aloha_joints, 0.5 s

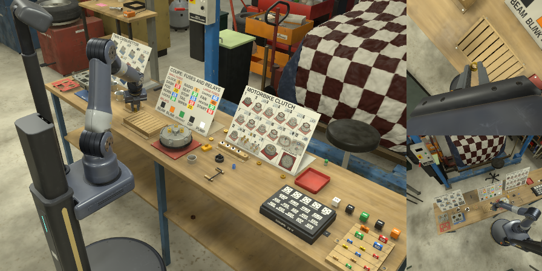R joints -27 27 99 20 39 -51, 441 254 132, 14 32 -93, 90 -43 -1, 18. Torso joints 528. Base. Camera -565 -1216 1099, 60 58 -55, 70 -72 0
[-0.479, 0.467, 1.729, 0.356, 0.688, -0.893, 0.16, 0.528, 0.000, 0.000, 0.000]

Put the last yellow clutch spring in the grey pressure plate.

[-0.128, 0.352, 1.856, 0.398, 0.728, -1.094, 0.00, 0.528, 0.000, 0.000, 0.000]
